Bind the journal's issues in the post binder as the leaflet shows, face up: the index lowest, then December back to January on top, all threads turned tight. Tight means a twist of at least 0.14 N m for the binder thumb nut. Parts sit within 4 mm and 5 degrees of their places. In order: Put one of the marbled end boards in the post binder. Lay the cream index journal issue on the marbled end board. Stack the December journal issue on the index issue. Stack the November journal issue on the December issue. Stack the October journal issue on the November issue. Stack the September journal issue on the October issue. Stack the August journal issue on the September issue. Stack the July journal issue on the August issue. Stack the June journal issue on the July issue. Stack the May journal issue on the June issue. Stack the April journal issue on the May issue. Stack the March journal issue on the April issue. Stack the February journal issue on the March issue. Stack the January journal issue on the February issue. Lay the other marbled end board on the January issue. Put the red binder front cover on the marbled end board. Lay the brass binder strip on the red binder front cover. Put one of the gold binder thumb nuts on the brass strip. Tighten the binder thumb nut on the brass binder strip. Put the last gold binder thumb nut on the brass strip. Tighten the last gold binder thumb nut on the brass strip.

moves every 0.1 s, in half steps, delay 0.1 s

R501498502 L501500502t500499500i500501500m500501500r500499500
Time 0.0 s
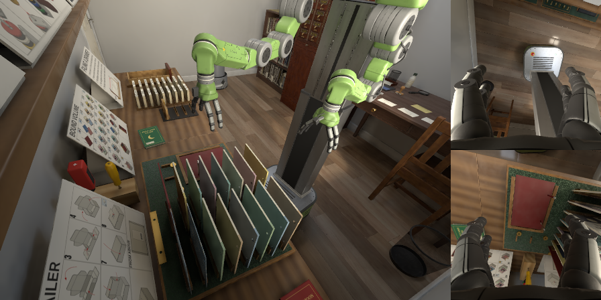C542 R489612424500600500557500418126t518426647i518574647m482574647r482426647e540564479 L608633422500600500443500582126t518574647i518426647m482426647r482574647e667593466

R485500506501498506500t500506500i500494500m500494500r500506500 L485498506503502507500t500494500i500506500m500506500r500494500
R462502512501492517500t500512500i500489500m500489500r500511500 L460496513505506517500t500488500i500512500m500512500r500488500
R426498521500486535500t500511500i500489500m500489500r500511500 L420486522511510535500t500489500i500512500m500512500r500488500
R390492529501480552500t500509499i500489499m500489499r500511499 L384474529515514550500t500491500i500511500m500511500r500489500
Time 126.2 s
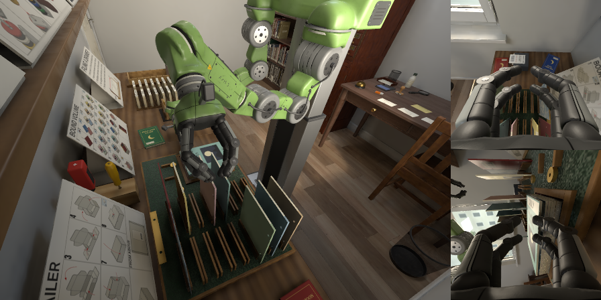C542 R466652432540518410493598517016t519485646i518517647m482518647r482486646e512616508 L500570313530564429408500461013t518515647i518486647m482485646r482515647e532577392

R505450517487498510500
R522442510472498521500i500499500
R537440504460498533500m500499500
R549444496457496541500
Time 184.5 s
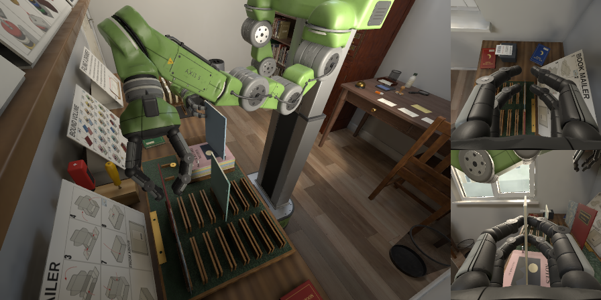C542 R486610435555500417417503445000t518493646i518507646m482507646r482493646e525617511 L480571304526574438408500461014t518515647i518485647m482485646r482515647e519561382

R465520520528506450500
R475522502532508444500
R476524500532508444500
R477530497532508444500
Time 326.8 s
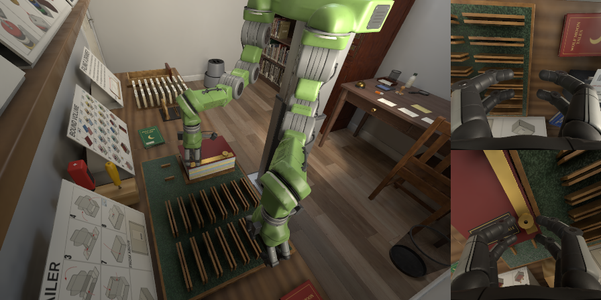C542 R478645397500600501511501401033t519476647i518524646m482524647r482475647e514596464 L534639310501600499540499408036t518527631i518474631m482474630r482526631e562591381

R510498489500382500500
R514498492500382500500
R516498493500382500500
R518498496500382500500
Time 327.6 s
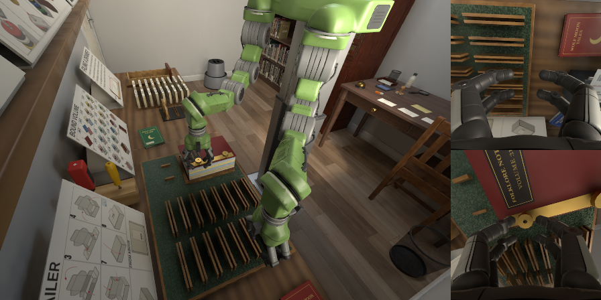C542 R483645394500600500593500536033t519476647i518524646m482524647r482475647e516602461 L534639310501600499540499408036t518527631i518474631m482474630r482526631e562591381

R513498514500400500500
R509498511500424500500
R506498508499456498500
hold
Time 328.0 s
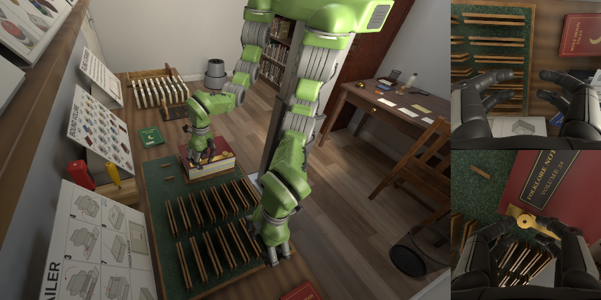C542 R486645395500600500552500585033t519476647i518524646m482524647r482475647e517605463 L534639310501600499540499408036t518527631i518474631m482474630r482526631e562591381

R501498502500498500500
R501498502
hold
Rt500503500i500498500m500497500r500503500
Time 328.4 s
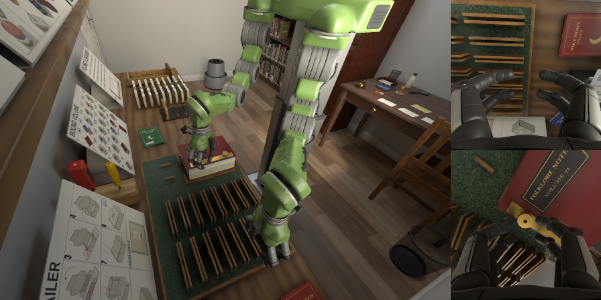C542 R486645396500600500549500587033t519476647i518524646m482524647r482475647e517605463 L534639310501600499540499408036t518527631i518474631m482474630r482526631e562591381

Rt500506500i500492500m500494500r500509500
Ri500490500r500510500
Rt500506500i500495500m500494500r500505500
Rt500501500m500494500r500504500
Rt500506497i500492497m500493497r500507497
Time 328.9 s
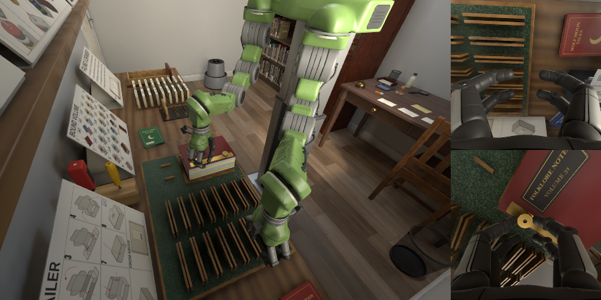C542 R486645396500600500550500587022t519480647i518518647m482519647r482484647e517605463 L534639310501600499540499408036t518527631i518474631m482474630r482526631e562591381

Rt500516493i500477490m500480491r500521490
Rt500524488i500466482m500471483r500531482
R501498502500504500500t500526487i500464480m500473484r500528483
R498498501500528500500t500526487i500464480r500523486
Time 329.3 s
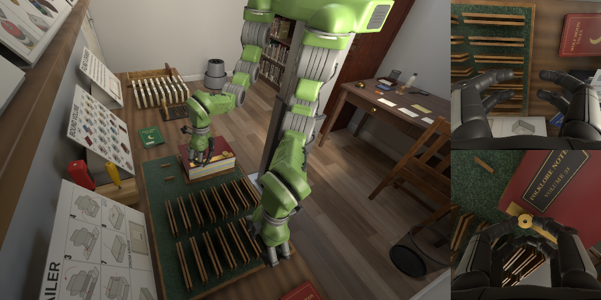C542 R486645396500600500550500587018t519482646i518516646m482506642r482495642e517605463 L534639310501600499540499408036t518527631i518474631m482474630r482526631e562591381

R497496497498558501500t500526488m500477487r500522487
R491496495498586501500
R487498495500604500500
R485498496500614500500
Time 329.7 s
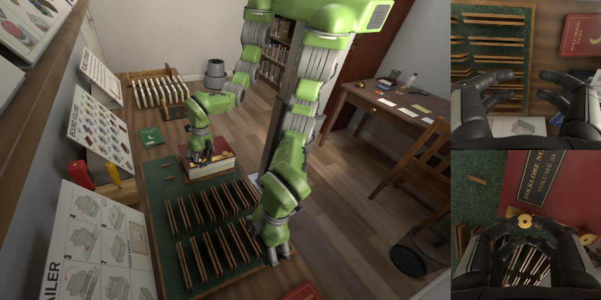C542 R485645394500600500578500563018t519482646i518516646m482506642r482496642e516603462 L534639310501600499540499408036t518527631i518474631m482474630r482526631e562591381

R483498501500616500500
R483498505500616500500t500525488i500466481m500478487r500521487
R484498507500616500500
R485498511500616500500t500524489i500467482m500479488r500520488
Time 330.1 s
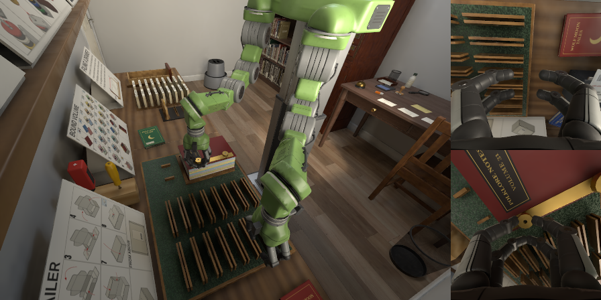C542 R481645393500600500599500485018t518483646i518516646m482506642r482496642e515598462 L534639310501600499540499408036t518527631i518474631m482474630r482526631e562591381

R488498516500616500500
R490498517500616500500
R494498520500616500500
R496498521500614500500t500523490m500480489r500520489
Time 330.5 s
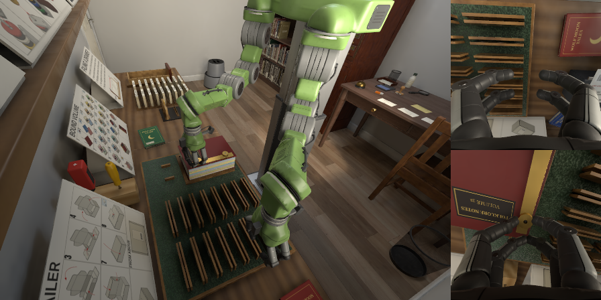C542 R478645395500600500555500416018t518483646i518516646m482506642r482496642e514594463 L534639310501600499540499408036t518527631i518474631m482474630r482526631e562591381

R499498522502614499500
R505498522502616499500
R507498521500616500500t500522490i500468483m500481489r500519489
R511498519500616500500t500521490i500469484m500482490r500518490
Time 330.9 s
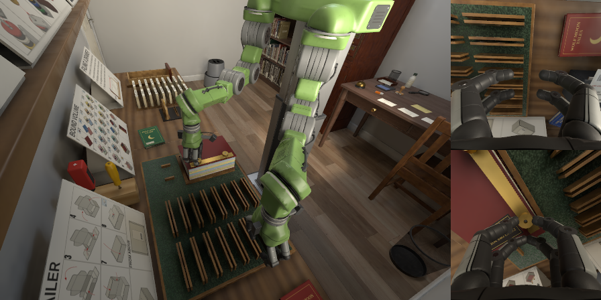C542 R477645399500600500474500403018t518483646i518517646m482506642r482496642e515591467 L534639310501600499540499408036t518527631i518474631m482474630r482526631e562591381

R514498518500616500500t501520491i500470485m500483491r500517491
R517498514500614500500r500516491
R518498512500614500500i499471485m500484491
R520498506500616500500t500519492i499471486m500484492
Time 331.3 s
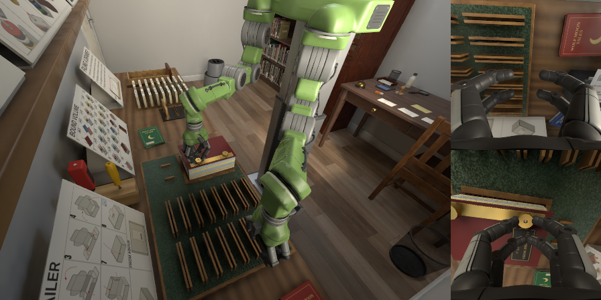C542 R480645402500600500411500455018t519483646i518517646m482506643r482496642e517587470 L534639310501600499540499408036t518527631i518474631m482474630r482526631e562591381

R521498504500616500500r500515492
R520498500499616498500
R518498496499612498500
R515498495500596500500i500472487m500485492
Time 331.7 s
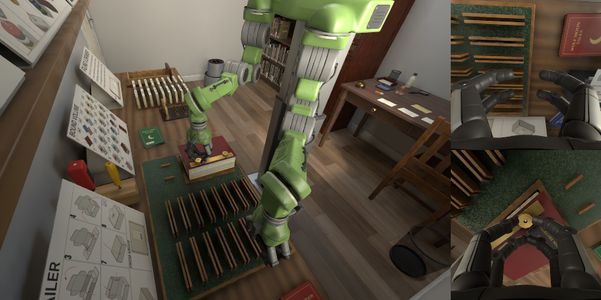C542 R483645402500600500407500536018t519483646i518517646m482506643r482496642e519583471 L534639310501600499540499408036t518527631i518474631m482474630r482526631e562591381

R511498495500576500500
R505498498500544500500
Rt500518492i500473487m500486492r500514492e500546496
Re501544497
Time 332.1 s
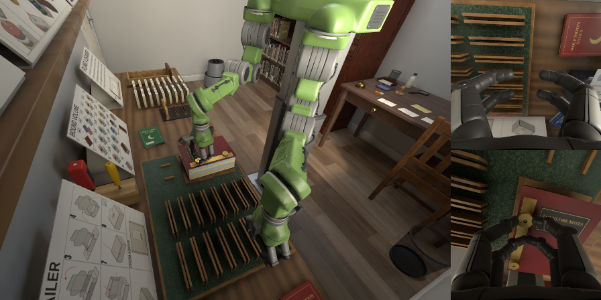C542 R485645400500600500439500579018t519483646i518517646m482507643r482496642e519582470 L534639310501600499540499408036t518527631i518474631m482474630r482526631e562591381

R502498504
Rt500514495i500479491m500489495r500510495
Rt500505499i500492498m500496499r500504499
Rt500499500i500501500m500501500r500499500
Rt500499500i500501500m500501500r500499500
Rt500498499i500502499m500501499r500498499
Ri500502500m500502500r500498500
Rt500495500i500505500m500508501r500492501
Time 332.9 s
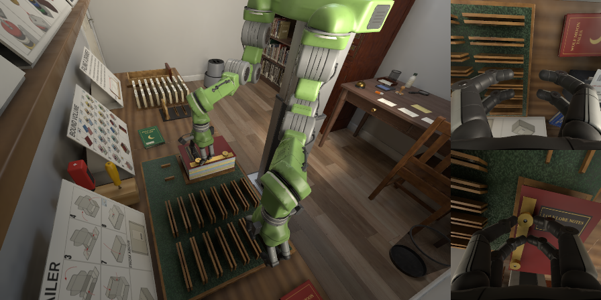C542 R485645401500600500440500580023t519480647i518519647m482509643r482494642e519582470 L534639310501600499540499408036t518527631i518474631m482474630r482526631e562591381

Rt500495500i500506500m500512502r500486503
Rt500497500i500504500m500512503r500486503
Rm500509502r500489503
R502498504500496500500
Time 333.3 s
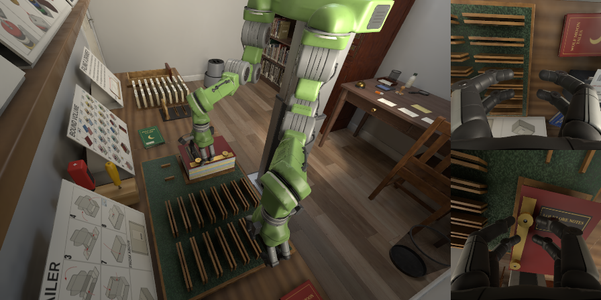C542 R485645401500600500440500580033t519475646i518524647m482520645r482481645e519582470 L534639310501600499540499408036t518527631i518474631m482474630r482526631e562591381

R498498505498474501500m500503501r500496501
R495500509498446501500
R491500510500418500500
R487498510500398500500m500501500
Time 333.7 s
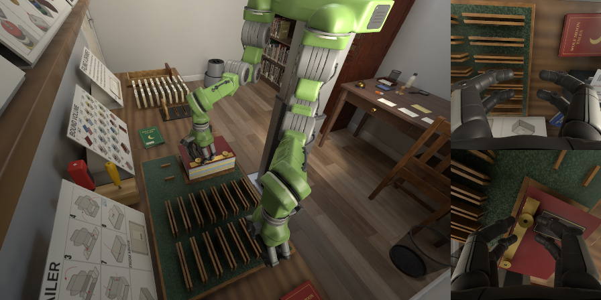C542 R484646402500600500416500554033t519476646i518524647m482524647r482476647e519584471 L534639310501600499540499408036t518527631i518474631m482474630r482526631e562591381

R484498507500388500500
R485498505500388500500
R486498502500388500500
R486498498500388500500
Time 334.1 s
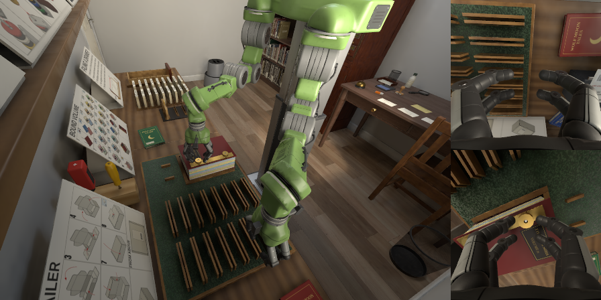C542 R481645402500600500401500486033t519476646i518524647m482524646r482476647e518586471 L534639310501600499540499408036t518527631i518474631m482474630r482526631e562591381

R486498493498386501500
R488498492498386501500
R490498491500388500500
R493498490500388500500
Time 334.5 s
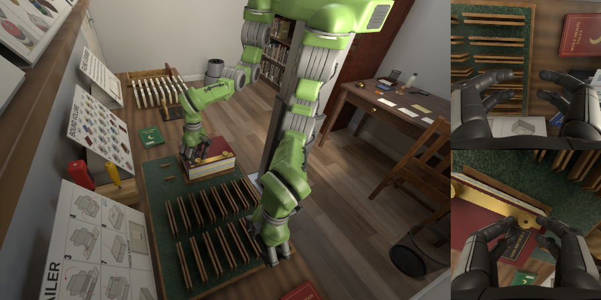C542 R478645400500600500443500418033t519476646i518524647m482525646r482476647e516589469 L534639310501600499540499408036t518527631i518474631m482474630r482526631e562591381

R498498486500388500500
R502498484500388500500
R504498485498388501500
R508498488498388501500
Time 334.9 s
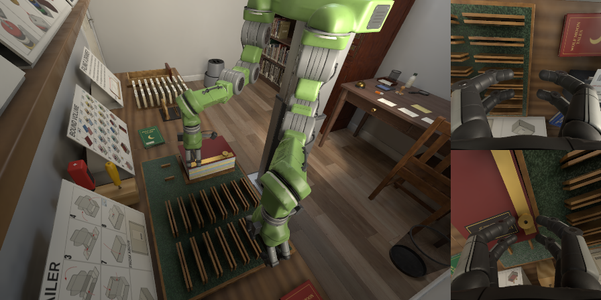C542 R478645397500600500520500402033t519476646i518524647m482525646r482476647e514591465 L534639310501600499540499408036t518527631i518474631m482474630r482526631e562591381

R510498489500388500500
R512498493500386500500
R515500494500386500500
R518500496498388501500
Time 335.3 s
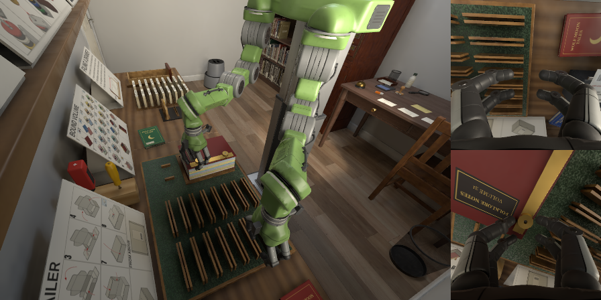C542 R480645394500600500585500448033t519476646i518524647m482525646r482476647e514593463 L534639310501600499540499408036t518527631i518474631m482474630r482526631e562591381

R519498498498388501500
R518498505500388500500
R517498508500388500500
R517498508500392500500
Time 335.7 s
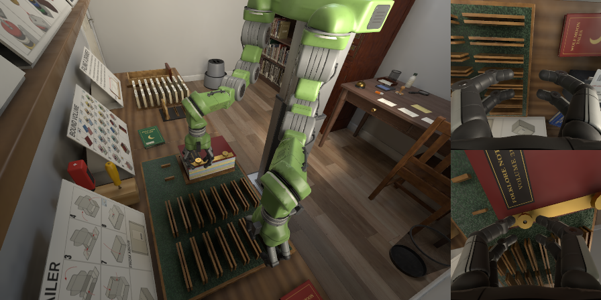C542 R483645394500600500593500536033t519476646i518524647m482525646r482476647e516598463 L534639310501600499540499408036t518527631i518474631m482474630r482526631e562591381

R513498510500406500500
R511500510500426500500
R506500508500458500500
hold
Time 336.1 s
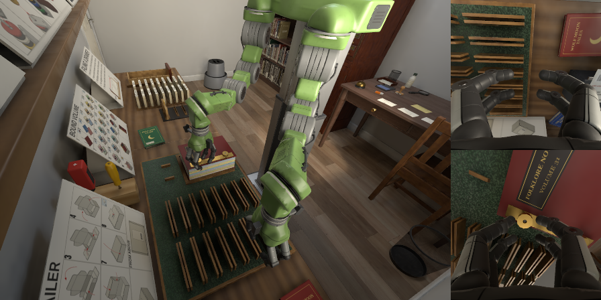C542 R486646395500600500563500577033t519476646i518524647m482525646r482476647e517600463 L534639310501600499540499408036t518527631i518474631m482474630r482526631e562591381

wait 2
R501498502500500500500
hold
R502498504t499505500i500494500m500495500r500506500
Rt499510500i500490500m500489500r500510500
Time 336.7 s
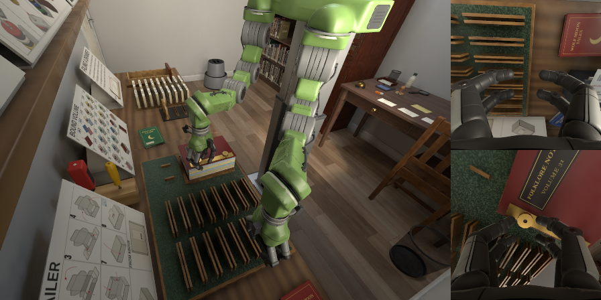C542 R485645395500600500561500579033t519476646i518524647m482525646r482476647e517601463 L534639310501600499540499408036t518527631i518474631m482474630r482526631e562591381

Rt500505499i500491498m500491498r500509498
Rt500514495i500479492m500479492r500521492
Rt500522489i500470483m500471484r500529484
Rt500524488i500468482m500472484r500528484
